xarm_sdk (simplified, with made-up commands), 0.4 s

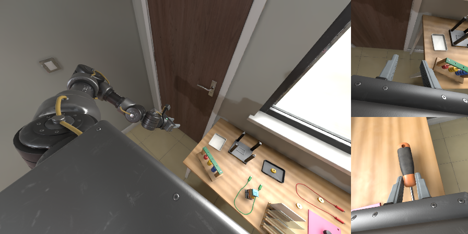R 334 -749 43, -3 -67 -74, -100 6 -1, 26. L 453 296 274, 68 -18 -71, -26 -97 0, 49. Base. Camera 112 43 870, 50 36 -79, 59 -81 0
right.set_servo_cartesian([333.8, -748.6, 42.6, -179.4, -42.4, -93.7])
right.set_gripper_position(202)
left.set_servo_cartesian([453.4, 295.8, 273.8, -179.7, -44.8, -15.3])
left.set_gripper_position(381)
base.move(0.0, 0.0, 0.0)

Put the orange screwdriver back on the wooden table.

right.set_servo_cartesian([332.3, -751.5, 20.2, -180.4, -43.0, -94.5])
right.set_gripper_position(10)
left.set_servo_cartesian([453.0, 296.0, 273.8, -179.7, -44.9, -15.3])
